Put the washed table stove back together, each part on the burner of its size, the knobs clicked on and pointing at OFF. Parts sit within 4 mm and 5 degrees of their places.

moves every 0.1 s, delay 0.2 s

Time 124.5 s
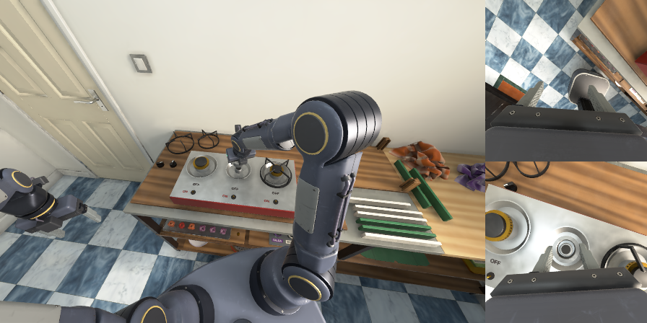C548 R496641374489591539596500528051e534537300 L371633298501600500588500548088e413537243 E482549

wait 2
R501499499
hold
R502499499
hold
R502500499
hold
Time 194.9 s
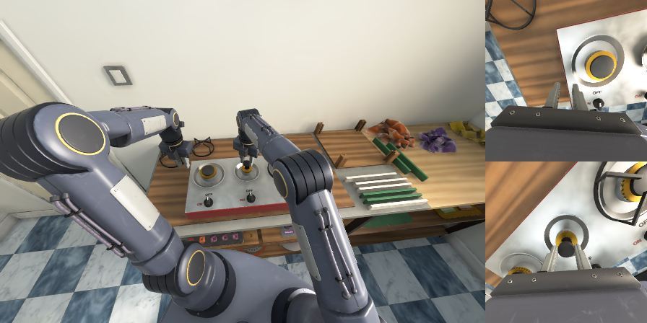C547 R506639372500600500587501450032e530565299 L438633362500600499599500483024e436538293 E519548

R502512500
R501509499
R501507498
R500506498
R500503499
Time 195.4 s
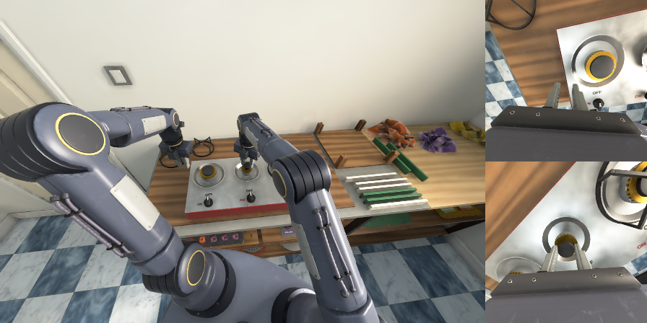C547 R506644373499600500587501450032e530566300 L438633362500600499599500483024e436538293 E519548

R501502499
hold
hold
R500499499
hold
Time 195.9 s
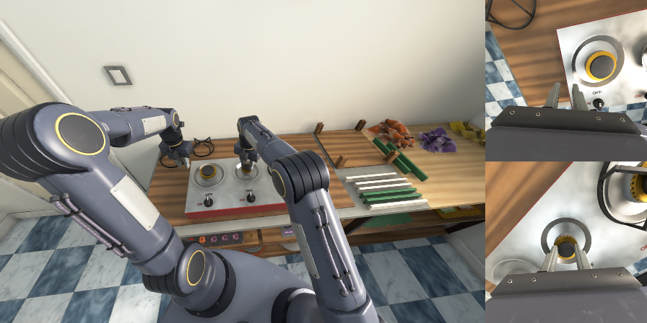C547 R506646373499600500587501450032e529567300 L438633362500600499599500483024e436538293 E519548

R500499498500501500514 L501499499500500500496
hold
R501499499500500500500
hold
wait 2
R501498498 L499500499
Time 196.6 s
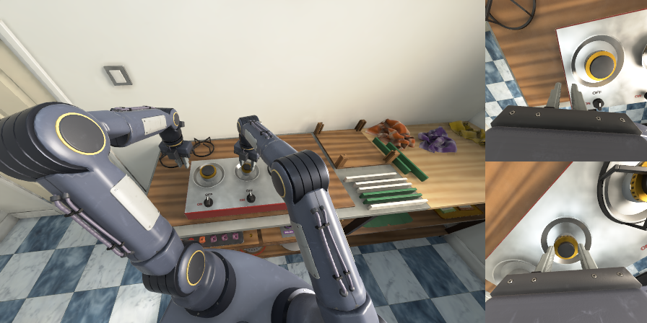C547 R506646373500600500587500450046e529567300 L438633362500600499599500483020e436538293 E519548

R502493497 L495502504501501500500
R505487496 L490505510501503500500
R515485490 L481510519500506500500
R527485483 L473515527500509500500
R538487476e517470479 L467518533500511500500
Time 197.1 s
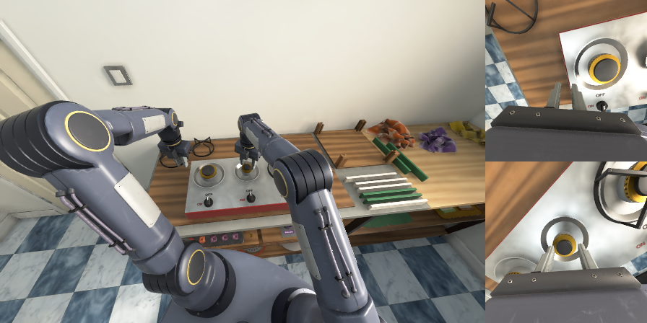C547 R507643372500600500587501450046e530565300 L435635366500600500598500480020e436538295 E519548

R544490472 L465519535501512500500
R547493469 L463520536501512500500
R547495469 L464519536501512501500
R549496469 L464519537501512501500
R549496470 L463519537501512500500
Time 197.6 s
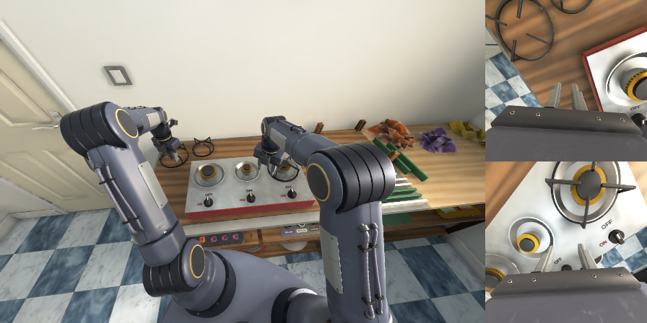C547 R529638359499600501587501450046e540550288 L417645384500600499592499461020e434549314 E519548

R548497469 L463520537501512500500
R547497470 L465519535501511500500
R548497469500499499500 L471516530501510500500
R547497470 L478511522501508500500
R548497470 L486506514501505501500
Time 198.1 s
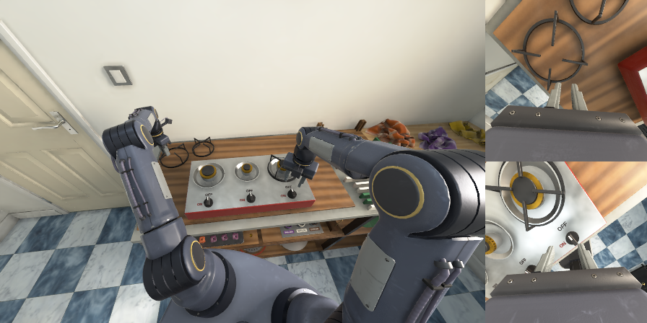C547 R554637343499600501587501450046e555540275 L398656404501600499582499442020e426571332 E519548

R548497470 L493503507
R548497470
R547496470
R548496469 L500499499
R547497470
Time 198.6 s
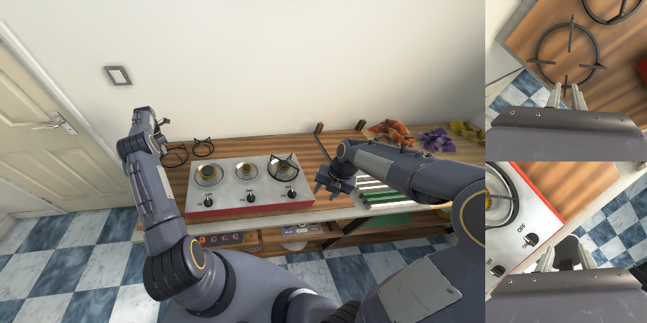C547 R582635326500600501587500451046e571535259 L392659409500600500578500437020e423585339 E519548

R547498470
R548497470
R547497470
R549497470
R548498470
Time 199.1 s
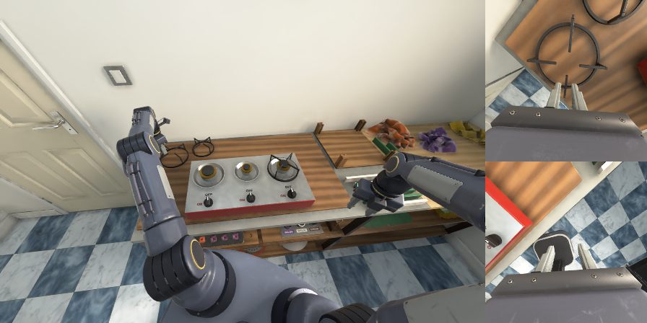C547 R604634312500600501587500451046e578535250 L392659410500600500578500437020e423585339 E519548

R546497471
R537498476
R530498481
R519499487
R511499492e499500505
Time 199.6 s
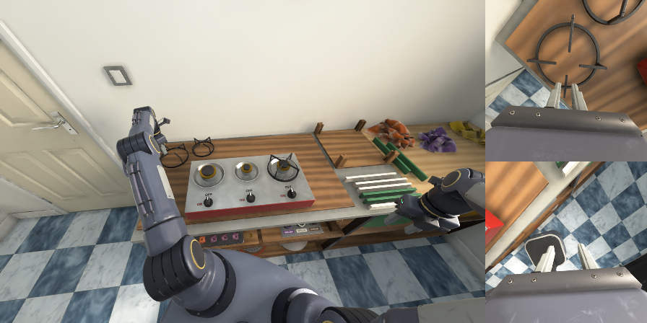C547 R627633298500600501587500451046e583536245 L392659410500600500578500437020e423585339 E519548

Re498500505
hold
hold
hold
hold
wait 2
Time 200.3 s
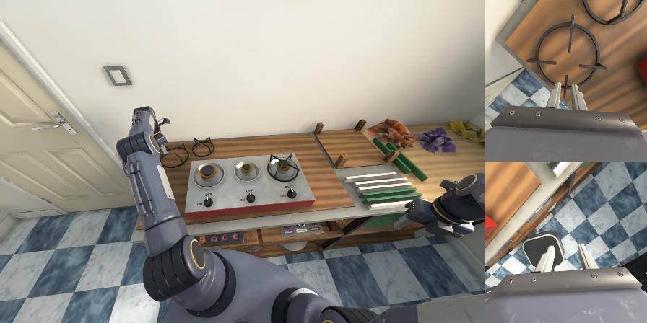C547 R631633295500600500587500451046e584536246 L392659410500600500578500437020e423585339 E519548

L501505500500501500500
L501512500500502500500
R501500499 L500516499
L500515499
L500511499
L500507499
hold
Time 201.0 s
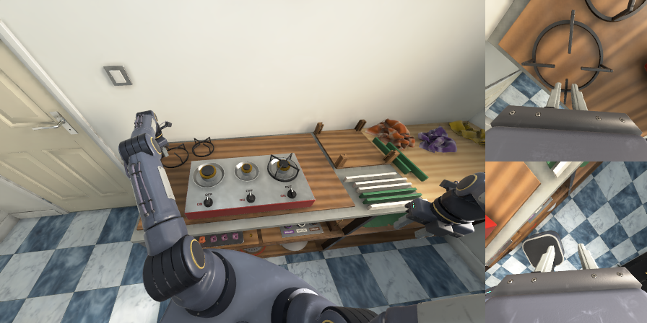C547 R631633295500600500587500451046e584536246 L392666410500600500577500436020e422589340 E519548

hold
hold
hold
L501499499501500500480
hold
hold
